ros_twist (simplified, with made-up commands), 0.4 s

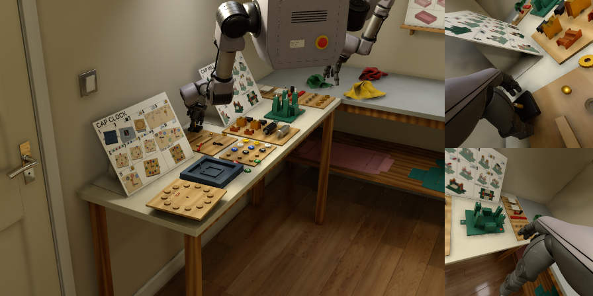R 487 -386 240, 0 0 -100, 100 0 0, 96, tips 15 -12 123, 26 105 124, 5 106 125, -16 106 122, -40 102 103. L 583 244 34, 10 14 -99, -81 59 0, 71, tips 15 -4 124, 24 -90 125, 5 -90 125, -11 -40 66, -27 -37 60. Base. Camera -1766 736 1037, 88 -23 -42, -25 -97 0

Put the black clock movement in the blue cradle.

right_twist: {linear: {x: 0.000, y: 0.000, z: 0.000}, angular: {x: 0.00, y: 0.00, z: 0.00}}
right_gripper: {position: 0.096}
right_thumb: {thumb_x: 0.000, thumb_y: 0.000, thumb_z: 0.000}
right_index: {index_x: 0.000, index_y: 0.000, index_z: 0.000}
right_middle: {middle_x: 0.000, middle_y: 0.000, middle_z: 0.000}
right_ring: {ring_x: 0.000, ring_y: 0.000, ring_z: 0.000}
right_little: {little_x: 0.000, little_y: 0.000, little_z: 0.000}
left_twist: {linear: {x: 0.000, y: 0.000, z: -0.013}, angular: {x: 0.00, y: 0.00, z: 0.00}}
left_gripper: {position: 0.058}
left_thumb: {thumb_x: 0.000, thumb_y: -0.023, thumb_z: 0.000}
left_index: {index_x: -0.002, index_y: 0.020, index_z: 0.000}
left_middle: {middle_x: 0.000, middle_y: 0.017, middle_z: 0.000}
left_ring: {ring_x: 0.000, ring_y: 0.000, ring_z: 0.000}
left_little: {little_x: 0.000, little_y: 0.000, little_z: 0.000}
cmd_vel: {linear: {x: 0.000, y: 0.000}, angular: {z: 0.000}}
